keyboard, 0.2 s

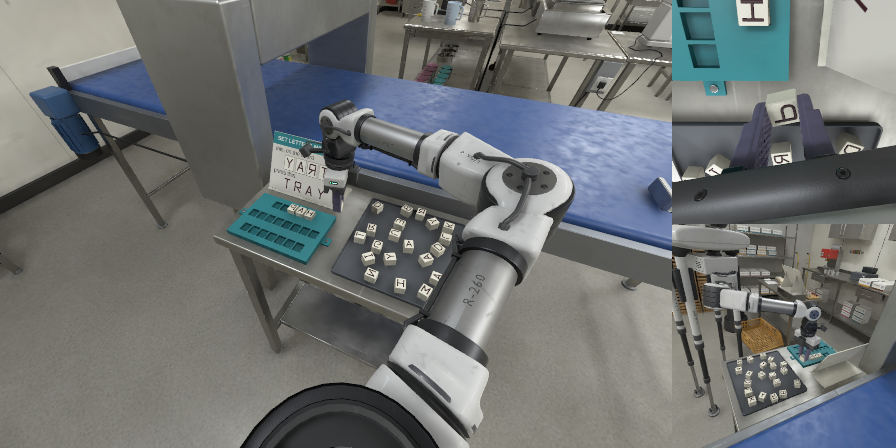R 6 486 549, 0 100 1, 21 -1 98, 25. Base. Head 2 46. Camera 559, 0 72 70, 100 0 0

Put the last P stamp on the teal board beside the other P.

> a52 r1 w15 e5 x25
